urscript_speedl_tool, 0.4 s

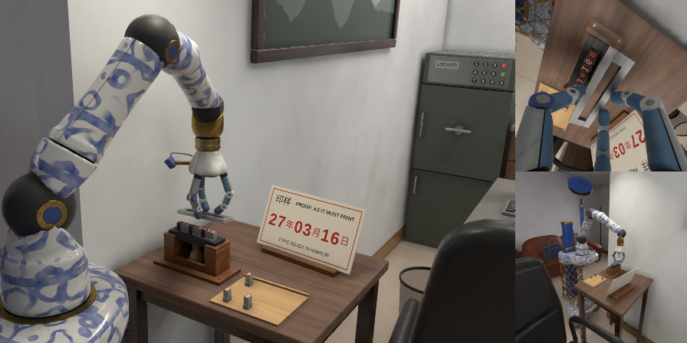R -106 470 1259, 1 100 -6, 54 4 84, 37, tips 0 -34 147, 17 15 144, -17 15 144. Base. Camera 608, 1 28 96, 100 -3 0

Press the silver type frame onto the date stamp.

speedl(in_tool([-0.001, -0.026, 0.010, 0.04, 0.03, 0.00]), a=5)
rq_move(215)
set_thumb([0.000, 0.000, 0.000])
set_index([0.003, 0.000, 0.002])
set_middle([-0.003, 0.000, 0.003])
set_base([0.000, 0.000, 0.000])
